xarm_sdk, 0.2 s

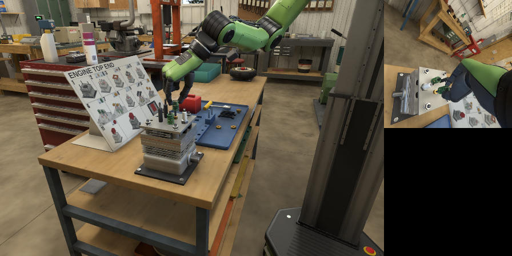R 536 -447 1029, -10 -30 -95, 92 -39 2, 7, tips 15 31 124, 16 60 126, 7 45 63, -10 43 55. Base. Camera 1035 -26 1240, -74 -53 -42, -59 81 -1
arm.set_servo_cartesian([535.8, -447.5, 1028.6, 178.6, 18.4, 66.4])
arm.set_gripper_position(60)
arm.move_thumb(15.3, 30.6, 124.5)
arm.move_index(15.5, 59.7, 125.7)
arm.move_middle(6.7, 45.0, 62.9)
arm.move_ring(-10.2, 43.0, 55.4)
base.move(0.0, 0.0, 0.0)

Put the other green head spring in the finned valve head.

arm.set_servo_cartesian([535.9, -447.2, 1012.8, 178.6, 18.3, 67.9])
arm.set_gripper_position(0)
arm.move_thumb(16.3, 38.7, 122.6)
arm.move_index(16.8, 51.2, 123.2)
arm.move_middle(6.7, 45.1, 62.9)
arm.move_ring(-10.1, 42.6, 55.6)
